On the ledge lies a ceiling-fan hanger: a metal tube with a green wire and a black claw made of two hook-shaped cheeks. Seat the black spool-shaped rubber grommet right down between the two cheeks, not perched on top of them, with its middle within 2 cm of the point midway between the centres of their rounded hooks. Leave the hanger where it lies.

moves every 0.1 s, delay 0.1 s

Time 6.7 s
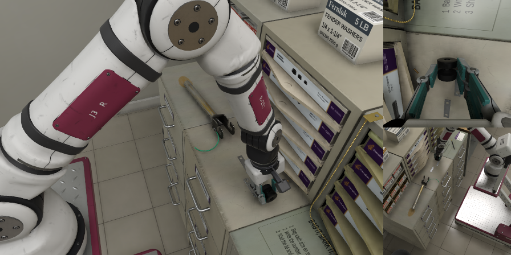C545 R548670357523597503411522460035e494535335

R500498499
hold
R500494499500500500494
R500485500
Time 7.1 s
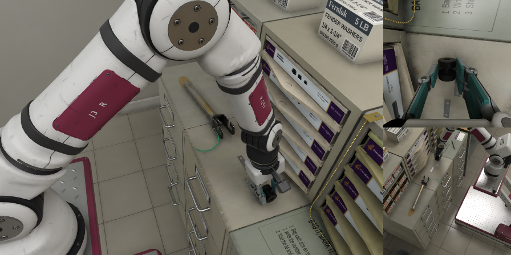C545 R548670357523597503411522460034e494535335

R499478501501497498500
R498475504503491494500
R498476507503487492500
R496478511502484492500
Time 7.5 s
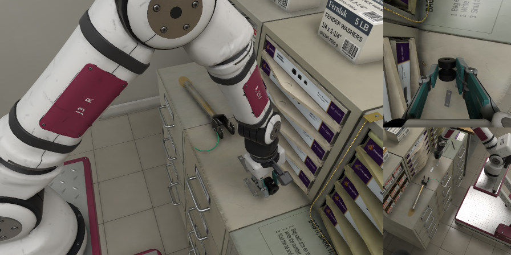C545 R547661358528596507417528453033e490529332

R495482514501483492500
R494485516499483493500
R493488518498483493500
R493492518497483493500
